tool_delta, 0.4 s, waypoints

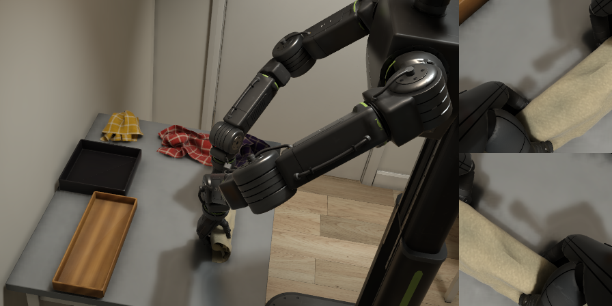R 111 1086 1119, 59 78 -21, -78 61 11, 9, tips 13 25 104, 18 48 105, 4 46 104, -11 46 102, -24 44 91. L 96 1087 995, 59 81 3, 81 -58 -12, 11, tips 13 -24 104, 18 -49 105, 3 -48 104, -11 -47 103, -23 -45 92. Base. Camera 1111, 7 63 77, 99 -11 0

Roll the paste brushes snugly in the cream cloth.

R501502499532500504491t501511497i500494498m500497499r500498499l500501500 L500500499468500497489t500489497i500507498m500502499r501504499l500500500 B500500500
